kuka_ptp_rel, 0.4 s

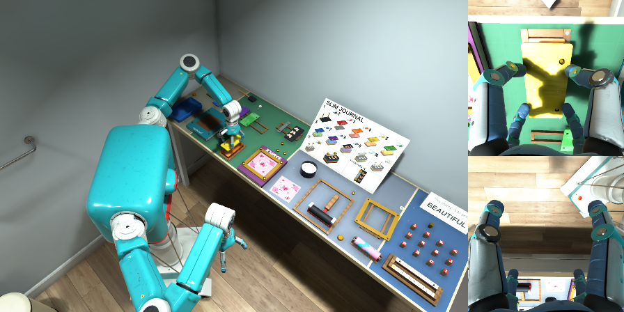R joints 90 84 -56 123 115 -102 -27, 352 -300 248, 1 -1 -100, 0 100 -1, 126, tips 0 -73 123, 72 0 123, 0 72 123, -72 0 123. L joints 101 83 -106 119 -80 67 -130, 404 341 77, 0 0 -100, -100 0 0, 70, tips 0 41 123, 42 0 123, 0 -43 123, -42 0 123. Torso joints 367. Base. Camera 379 -676 1194, 2 63 -77, 100 -4 -1

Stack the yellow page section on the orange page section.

L: PTP_REL {A1 -0.61, A2 -0.47, A3 -0.22, A4 0.28, A5 -1.05, A6 -0.47, A7 1.05}
L: GRIP(55.1)
